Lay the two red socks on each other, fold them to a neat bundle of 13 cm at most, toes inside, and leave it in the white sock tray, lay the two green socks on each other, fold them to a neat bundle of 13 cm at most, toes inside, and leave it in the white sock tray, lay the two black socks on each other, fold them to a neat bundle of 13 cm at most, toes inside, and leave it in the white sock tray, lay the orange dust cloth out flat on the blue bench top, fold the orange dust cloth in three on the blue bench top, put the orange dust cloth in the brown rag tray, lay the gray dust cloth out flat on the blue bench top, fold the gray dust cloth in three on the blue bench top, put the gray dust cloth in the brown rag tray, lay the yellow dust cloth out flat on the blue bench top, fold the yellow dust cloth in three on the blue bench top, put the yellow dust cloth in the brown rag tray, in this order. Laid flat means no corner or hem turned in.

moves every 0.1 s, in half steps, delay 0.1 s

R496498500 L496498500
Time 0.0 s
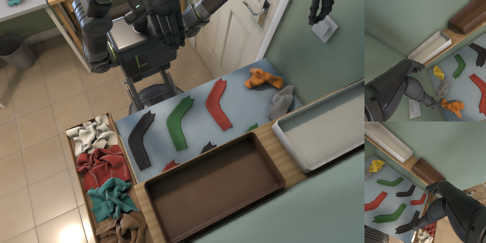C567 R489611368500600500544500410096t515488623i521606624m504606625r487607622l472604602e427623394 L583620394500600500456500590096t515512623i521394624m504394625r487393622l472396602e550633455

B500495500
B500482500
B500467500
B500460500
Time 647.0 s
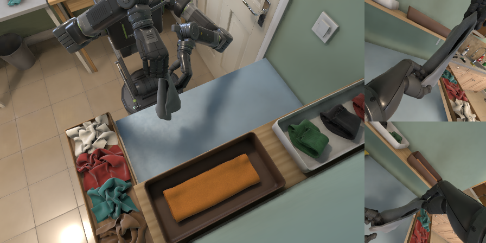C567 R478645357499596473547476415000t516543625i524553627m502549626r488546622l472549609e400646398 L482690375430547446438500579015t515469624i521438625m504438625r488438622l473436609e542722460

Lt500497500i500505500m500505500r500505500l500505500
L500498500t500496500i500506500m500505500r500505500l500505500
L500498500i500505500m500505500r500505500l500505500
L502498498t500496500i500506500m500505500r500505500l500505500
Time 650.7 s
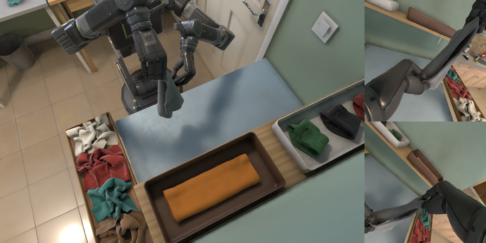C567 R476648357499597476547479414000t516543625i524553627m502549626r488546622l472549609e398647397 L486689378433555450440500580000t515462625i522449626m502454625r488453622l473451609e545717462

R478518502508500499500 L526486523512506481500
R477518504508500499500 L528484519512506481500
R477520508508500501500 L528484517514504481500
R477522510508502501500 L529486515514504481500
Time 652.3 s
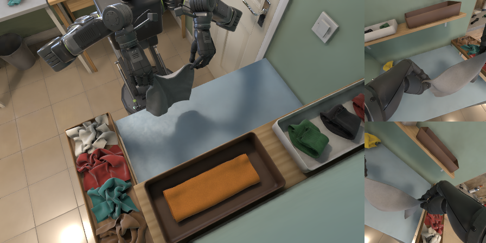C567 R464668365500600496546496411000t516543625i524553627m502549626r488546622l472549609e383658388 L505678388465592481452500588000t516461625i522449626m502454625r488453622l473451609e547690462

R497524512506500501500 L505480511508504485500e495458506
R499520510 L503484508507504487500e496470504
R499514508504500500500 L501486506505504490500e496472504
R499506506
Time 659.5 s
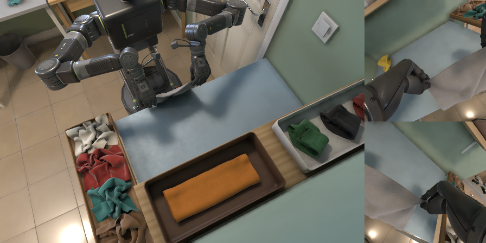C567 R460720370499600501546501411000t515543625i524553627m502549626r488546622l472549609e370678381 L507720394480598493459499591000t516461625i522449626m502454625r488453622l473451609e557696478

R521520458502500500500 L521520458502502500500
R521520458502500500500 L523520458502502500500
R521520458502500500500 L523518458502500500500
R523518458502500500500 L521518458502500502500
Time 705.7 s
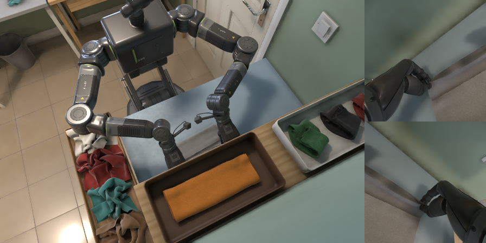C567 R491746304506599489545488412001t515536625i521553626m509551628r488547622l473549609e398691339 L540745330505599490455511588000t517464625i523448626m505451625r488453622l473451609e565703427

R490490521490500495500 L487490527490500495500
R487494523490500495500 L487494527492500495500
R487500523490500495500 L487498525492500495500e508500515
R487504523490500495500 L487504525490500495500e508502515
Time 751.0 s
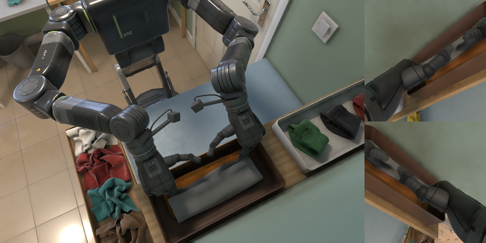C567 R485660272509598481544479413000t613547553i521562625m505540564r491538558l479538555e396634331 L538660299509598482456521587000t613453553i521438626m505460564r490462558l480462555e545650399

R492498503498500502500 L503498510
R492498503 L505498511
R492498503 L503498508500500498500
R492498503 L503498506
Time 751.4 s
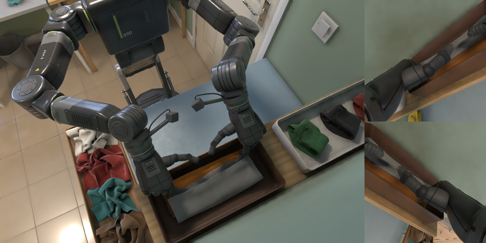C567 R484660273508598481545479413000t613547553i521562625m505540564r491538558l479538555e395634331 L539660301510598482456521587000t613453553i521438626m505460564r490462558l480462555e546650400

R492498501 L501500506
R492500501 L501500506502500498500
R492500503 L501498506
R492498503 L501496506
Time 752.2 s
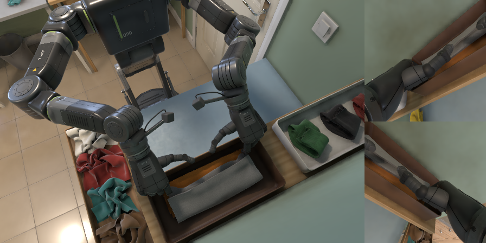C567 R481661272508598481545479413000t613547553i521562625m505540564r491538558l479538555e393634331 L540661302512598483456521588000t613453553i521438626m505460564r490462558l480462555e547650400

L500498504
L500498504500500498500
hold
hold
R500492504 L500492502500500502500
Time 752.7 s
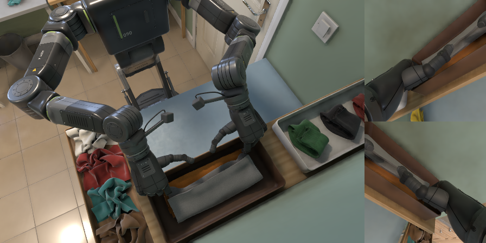C567 R481661272508598481545479413000t613547553i521562625m505540564r491538558l479538555e392634331 L540661302513598483456521588000t613453553i521438626m505460564r490462558l480462555e547650401

R500486504 L500486502
R500478504 L500478504498500504500
R500472504502500498500 L499472506498500504500
R502468504 L499468506498500504500
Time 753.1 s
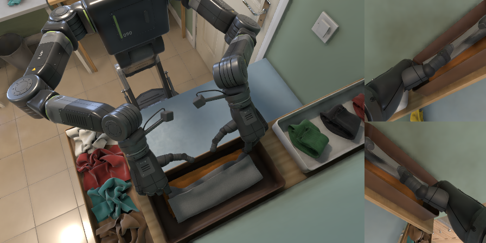C567 R481658273509598481545479413000t613547553i521562625m505540564r491538558l479538555e393632331 L540657302510598482456521587000t613453553i521438626m505460564r490462558l480462555e547649400

R500464504500500498500 L500466504
R499462506 L497464506
R497460510 L495460510
R494458515 L492458515
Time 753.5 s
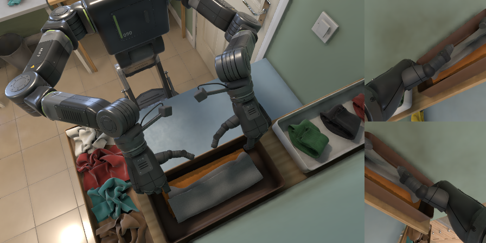C567 R481652273510598481544479413000t613547553i521562625m505540564r491538558l479538555e393630331 L540652303510598482456521587000t613453553i521438626m505460564r490462558l480462555e547646400

R490458521 L490458521
R487462527 L487462527
R485466531 L485466531
R482472538 L482472538
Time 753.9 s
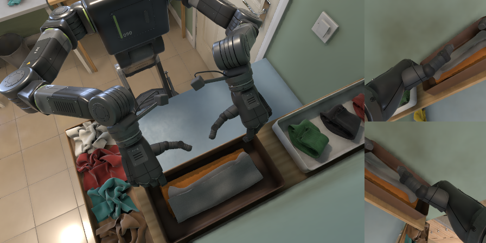C567 R479644278510598481544479413000t613547553i521562625m505540564r491538558l479538555e391626332 L537643307510598482456521587000t613453553i521438626m505460564r490462558l480462555e547642400

R477474544 L477474544
R475478550 L477478550e516496516
R475482550 L477482550e516494516
R479486544 L479488542
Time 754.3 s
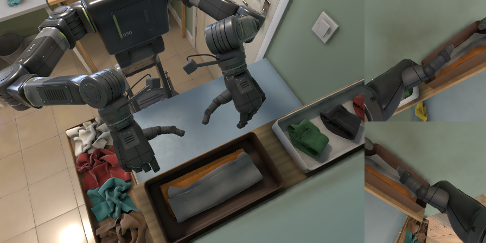C567 R474640285510598481544479413000t613547553i521562625m505540564r491538558l479538555e386624333 L533640315510598481456521587000t613453553i521438626m505460564r490462558l480462555e549642402

R484492533 L484492533
R492496519 L492496519
hold
hold
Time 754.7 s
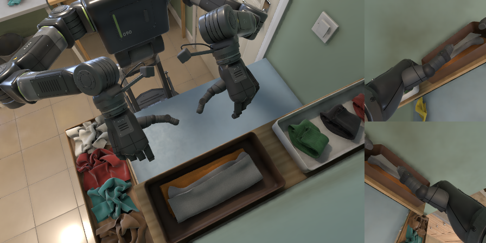C567 R472639290510598481544479413000t613547553i521562625m505540564r491538558l479538555e382623334 L530638320510598482456521587000t613453553i521438626m505460564r490462558l480462555e551641404

hold
hold
hold
L498496504
hold
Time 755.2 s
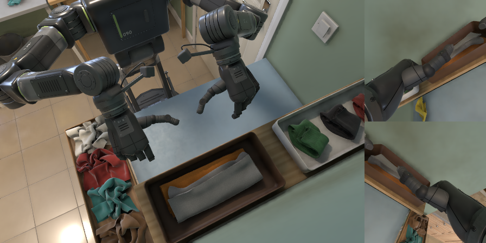C567 R472639290509598481544479413000t613547553i521562625m505540564r491538558l479538555e382623334 L530638320510598482456521587000t613453553i521438626m505460564r490462558l480462555e551641404

L498496502
hold
hold
hold
R509500489502500500500 L507500489
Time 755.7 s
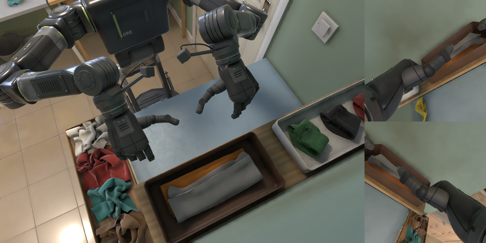C567 R472639290509598481544479413000t613547553i521562625m505540564r491538558l479538555e382623334 L530638320510598482456521587000t613453553i521438626m505460564r490462558l480462555e551641404

R521502474 L513502471502500502500
R533508459504500502500 L519508452504500502500
R537512452506500505500 L522512442506500503500
R535516451506500505500 L522516442506500503500
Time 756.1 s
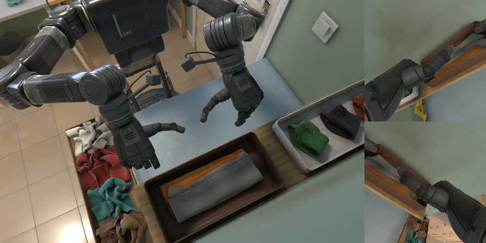C567 R476640284508598484545482412000t613547553i521562625m505540564r491538558l479538555e387623333 L533639313508598484456518588000t613453553i521438626m505460564r490462558l480462555e549640402

R533516459504500502500 L519518452504500502500
R525518471504500500500 L514520465502500502500
R520520480 L509522477502500502500
R516526486502500502500 L505526487502500502500
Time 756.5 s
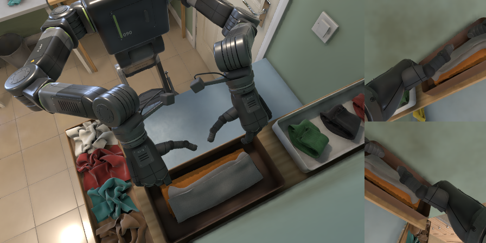C567 R483645276506599488545486412000t613547553i521562625m505540564r491538558l479538555e399625332 L537644303506599488455514588000t613453553i521438626m505460564r490462558l480462555e542639397

R513532489502500502500 L503532490504500500500
R511536491502500502500 L503536492
R509536495502500500500 L503536494502498502500
R504530498502500500500 L502532496502500502500
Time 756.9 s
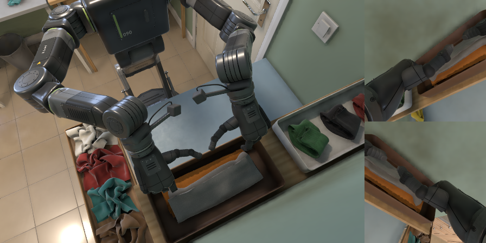C567 R485652274505599490545488412000t613547553i521562625m505540564r491538558l479538555e402628332 L537651301505599490455511589000t613453553i521438626m505460564r490462558l480462555e541642396

R502526500504500500500 L502528498502500502500
R502522502 L500522498502500500500
R502518502502500502500 L500518498502500500500
R502514502 L500514498502500500500
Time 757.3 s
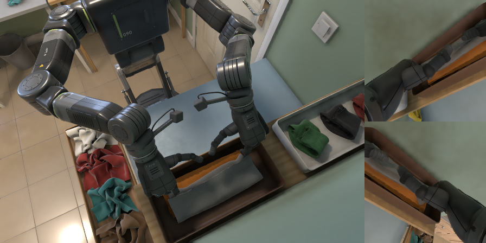C567 R486656273505600492545490411000t613547553i521562625m505540564r491538558l479538555e402629332 L537656300505600491455510589000t613453553i521438626m505460564r490462558l480462555e541644396

R500510502 L500510500
R500508502 L500508498
R500506502 L502506496
R500504502500500502500 L502504496500500498500
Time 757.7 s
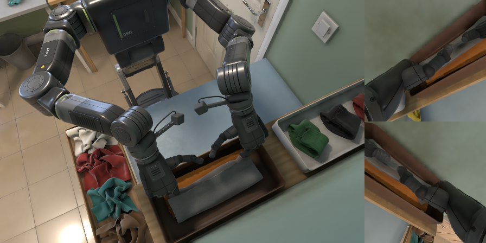C567 R486659273504600492545491411000t613547553i521562625m505540564r491538558l479538555e402631331 L538659299504600492455509589000t613453553i521438626m505460564r490462558l480462555e541645395

R500502502 L502502496
R500502502 L502502498502500498500
R500504504498500502500 L502502498
R500504504 L500504500500500498500
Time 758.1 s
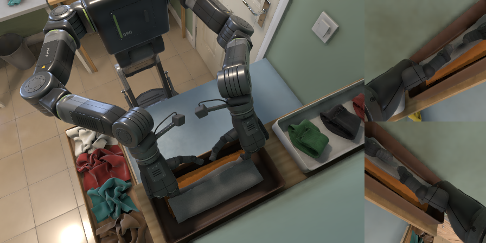C567 R486660273503600491546491411000t613547553i521562625m505540564r491538558l479538555e403631331 L538660298505600493455508589000t613453553i521439626m505460564r490462558l480462555e539645394

R500504502498500504500 L500504500500500498500
L500502502500500498500
R502502504 L500500502
L500500502
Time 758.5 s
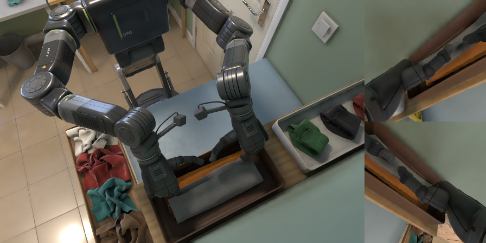C567 R486661273501600490546491412000t613547553i521562625m505540564r491538558l479538555e403631331 L539660297507600493455509589000t613453553i521439626m505460564r490462558l480462555e539645394

hold
R500500502
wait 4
L500500502
hold
hold
hold
R498500504 L502500504
R498502504 L502502504
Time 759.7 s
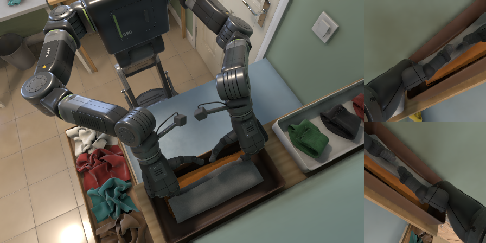C567 R486661273501600490546491412000t613547553i521562625m505540564r491538558l479538555e403631331 L539661297507600493455509589000t613453553i521439626m505460564r490462558l480462555e539645394

R496502504 L501502506
L501500506
R494500503
R494500503 L501500506502500498500
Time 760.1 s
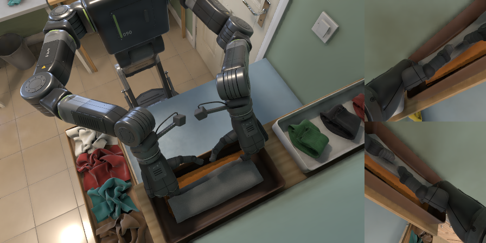C567 R486661273501600490546491412000t613547553i521563625m505540564r491538558l479538555e402631331 L539661298507600493455509589000t613453553i521439626m505460564r490462558l480462555e539646395

R492500503500500502500 L501500508
R492500503 L501498508
R492500503 L503498508500500498500
R492500503500502502500 L501498508e506494503
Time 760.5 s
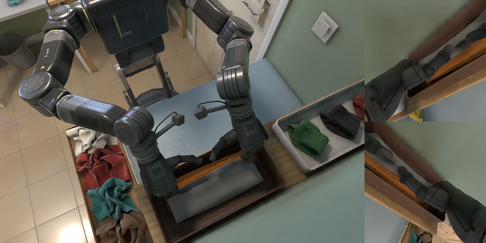C567 R485661273501599490546491412000t613547553i522563625m505540564r491538558l479538555e401631331 L539661299508600494455509589000t613453553i521438626m505460564r490462558l480462555e540646395

R492500503500502504500 L501500508502500498500
R492500503 L499498508502500498500
R492500501498500504500 L499498508502500496500
R490500501 L499498506
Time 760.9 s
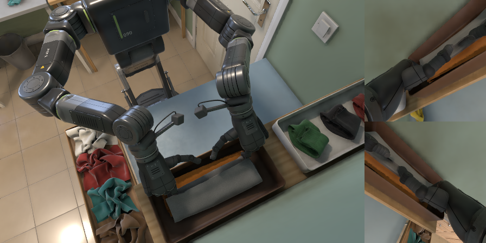C567 R484661274499599489546491411000t613547553i522563625m505540564r491538558l479538555e401631331 L539661300509599495456509589000t613453553i521439626m505460564r490462558l480462555e541645396

R490500501500500504500 L499498506500500496500
R492500503500500504500 L499498506
R494500503 L499498506500500498500
hold
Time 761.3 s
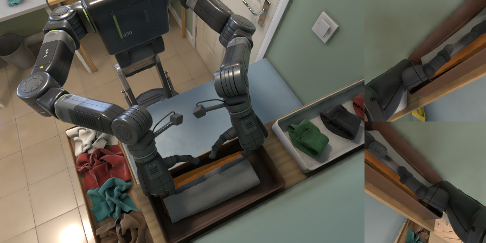C567 R482661274497599488546491412000t613547553i521563625m505540564r491538558l479538555e400631331 L540661300511599495456509589000t613453553i521438626m505460564r490462558l480462555e541645396

R496500502 L500498504
R496500502
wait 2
L498492504
L497488506500500504500
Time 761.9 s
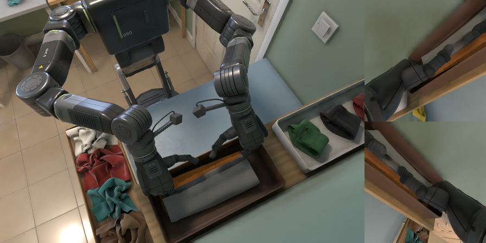C567 R482661274497599488546491412000t613547553i521563625m505540564r491538558l479538555e400631331 L540661301511599496456509589000t613453553i521438626m505460564r490462558l480462555e542645396

L493482505497500506500
L492482503495500508500
L488484501495500510500
L486488499495500510500
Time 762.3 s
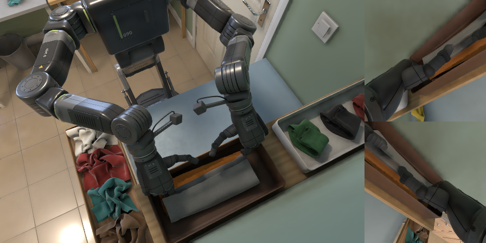C567 R482661274497599488546491412000t613547553i521563625m505540564r491538558l479538555e400631331 L539659301508599494455509589000t613453553i521438626m505460564r490462558l480462555e542645396

L483494494495500510500
L479496490495500510500
L483498490495500508500
L491498493
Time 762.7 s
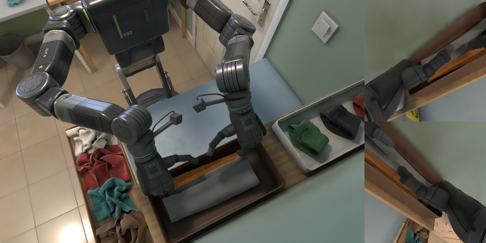C567 R482661274497599488546491412000t613547553i521563625m505540564r491538558l479538555e400631331 L535658299501600491455509589000t613453553i521438626m505460564r490462558l480462555e541645395

L497502494500500502500
L501506494
L503508494
L502508496
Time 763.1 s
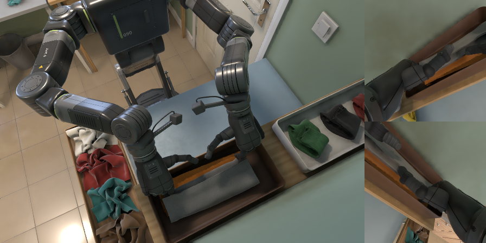C567 R482661274497599488546491412000t613547553i521563625m505540564r491538558l479538555e400631331 L534658297499600490455508589000t613453553i521438626m505460564r490462558l480462555e539645395

L502508496
L502508496
L502506496
L502506498
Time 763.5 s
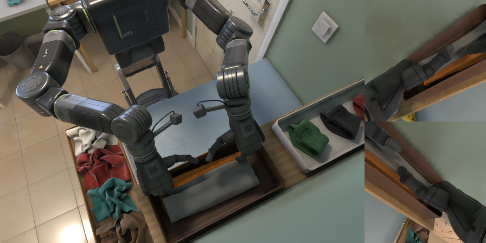C567 R482661274497599488546491412000t613547553i521563625m505540564r491538558l479538555e400631331 L535661296499600490455508589000t613453553i521439626m505460564r490462558l480462555e539646394

L502504500
L500504502
L500504502
hold
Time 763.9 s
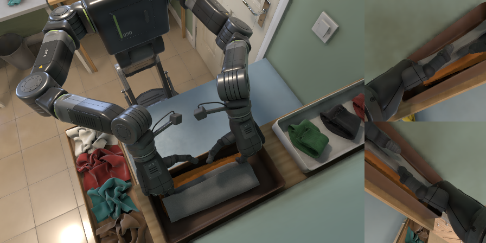C567 R482661274497599488546491412000t613547553i521563625m505540564r491538558l479538555e400631331 L535662296499600490455508589000t613453553i521439626m505460564r490462558l480462555e539646394

L500502502
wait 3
L502502504
L501502506500500498500
L501500506502500496500
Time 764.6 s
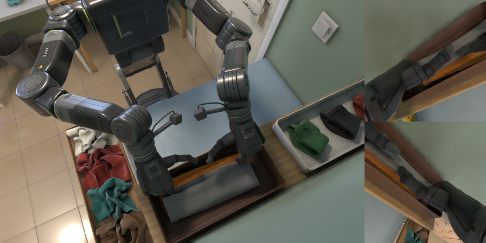C567 R482661274497599488546491412000t613547553i521563625m505540564r491538558l479538555e400631331 L535662296499599490455509589000t613453553i521439625m505460564r490462558l480462555e539647394

L503500506
L503500506502498496500i500499500
L505500507
L505500507502500496500
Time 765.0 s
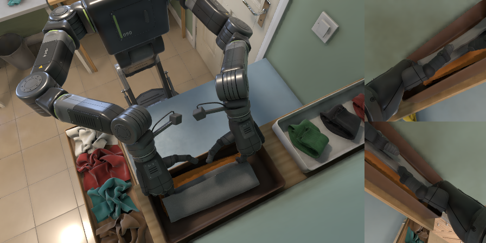C567 R482661274497599488546491412000t613547553i521563625m505540564r491538558l479538555e400631331 L535662296501600491455509589000t613453553i521439626m505460564r490462558l480462555e539647394

L505500509
L505500509502500496500
hold
L503500506502498496500
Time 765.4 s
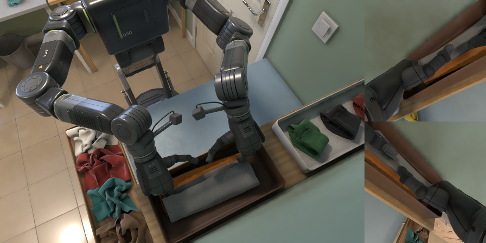C567 R482661274497599488546491412000t613547553i521563625m505540564r491538558l479538555e400631331 L536662297504600492455509589000t613453553i521438626m505460564r490462558l480462555e539647394

L503500508
L505500509
L505500507502500498500
L505500507502500496500
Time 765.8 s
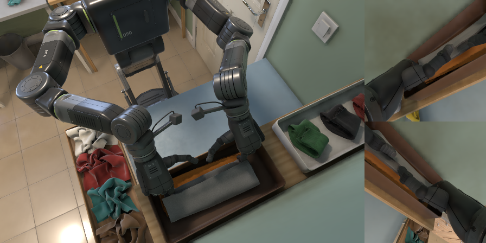C567 R482661274497599488546491412000t613547553i521563625m505540564r491538558l479538555e400631331 L536662298505600492455509589000t613453553i521438626m505460564r490462558l480462555e540647395

hold
L503500506
hold
hold
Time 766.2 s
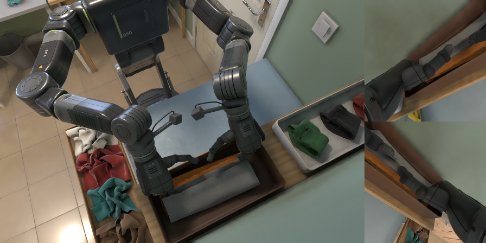C567 R482661274497599488546491412000t613547553i521563625m505540564r491538558l479538555e400631331 L537662298507600493455509589000t613453553i521438625m505460564r490462558l480462555e540646395

hold
R498498502 L500496502
R498494502 L500492502
R498488502 L500486504
R500484502 L500480504
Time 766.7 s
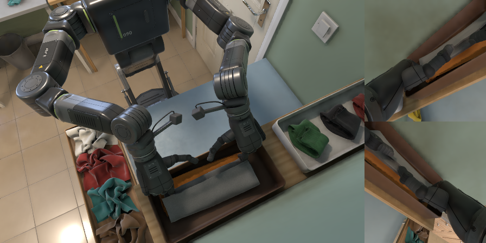C567 R482661274497599488546491412000t613547553i521563625m505540564r491538558l479538555e400631331 L537662298507600493455509589000t613453553i521439625m505460564r490462558l480462555e540646395

R500478504500500498500 L500476504
R500474504500500496500 L499472506
R498472504500500496500 L499470506498500502500
R498472504502500496500 L501470506
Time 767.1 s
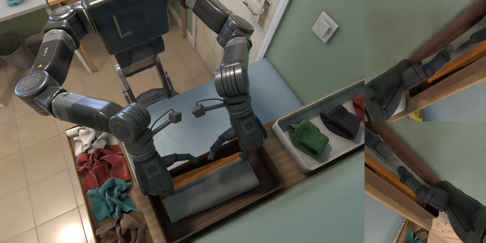C567 R482658274498599489546491412000t613547553i521562625m505540564r491538558l479538555e400629332 L537658298507600494455509589000t613453553i521438626m505460564r490462558l480462555e539644394

R498470504502500496500 L501468508498500504500
R500468504501500494500 L501466510
R497464506501500494500 L501462512496500504500
R493460507501500492500 L500462514496500504500
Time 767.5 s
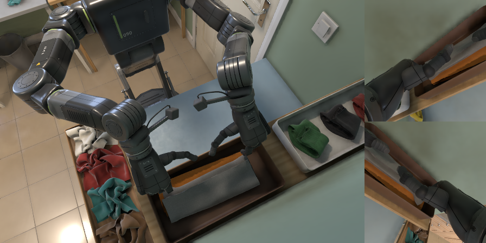C567 R481652274501600490546491412000t613547553i521562625m505540564r491538558l479538555e400627332 L537652299505600492455509589000t613453553i521438626m505460564r490462558l480462555e539641394

R491458507501500492500 L500460514493500505500
R491462507501500492500 L499462514494500503500
R493468505501500492500 L499468512496500504500e505486507
R495476506 L499476510496500502500e506488505
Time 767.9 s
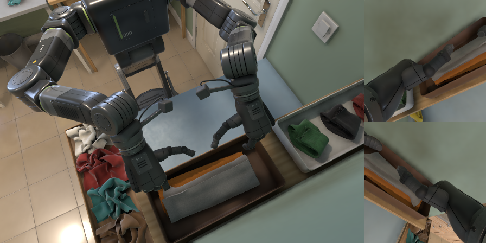C567 R480645275506599491545489411000t613547553i521562625m505540564r491538558l479538555e398625332 L537645301502599488455511588000t613453553i521438626m505460564r490462558l480462555e541639396

R498486504 L499486508498500502500e504490502
hold
hold
hold
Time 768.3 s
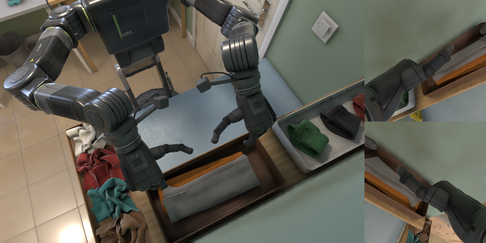C567 R480642275508599491545488411000t613547553i521562625m505540564r491538558l479538555e397624333 L537642302501599487454512588000t613453553i521438626m505460564r490462558l480462555e542637397

hold
R493490513498500496500t492484525i500514500m500504535r499502535l501498526 L498492518498500500500t492516526i500485500m500496536r499498534l501502526
R483482524497500494500t474472547m499537561r497538563l496521550 L498484534494500501500t473528548m499463561r497462563l496479551
R472474537497500492500t448468559m499539555r497542557l492544550 L498476552492500501500t448532559r497458557l491457550
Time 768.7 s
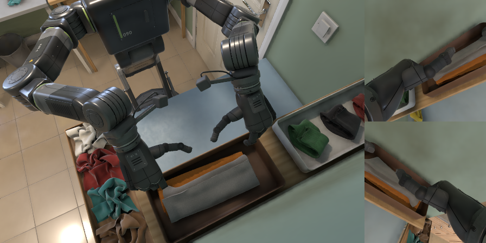C567 R479641276510599490545487412000t610539567i521569625m505537583r491534577l482534569e396624333 L537641304501599486454513588000t611462567i521431626m505463583r490465576l482466569e542637397

R467470547497500490500t424478547 L497470562492500503500t423522547l494455528
R464472550499500490500t426490526l501527506 L497474568494500503500t426511525
R464478552501500492500t451496509 L497482568496498504500
R466486553503500494500t478499501 L497488568498498504500t478511501i500501500m500501500
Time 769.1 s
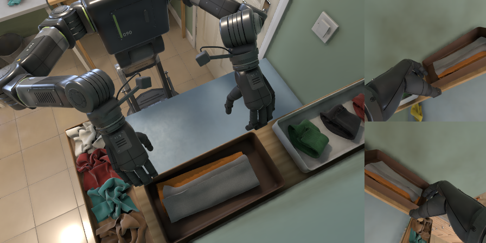C567 R472636286517598489544482412051t521510625i521576625m504577625r488577621l472579610e383624333 L536636317499598480454518587052t521490625i521423626m504423625r487423621l471421609e552641405

R466492553502500496500t494502499 L497492566498500504500t494499501i500506499m500503500
R464496556502500496500t498507499 L499496568500502504500t498501500i501500500m500500501
R464496558502500496500t500505500i500497500m500498500 L499496568500500504500t500492499i500498500m500499500
R463496560502500496500i500501500m499500500 L497496568500500504500t500493499
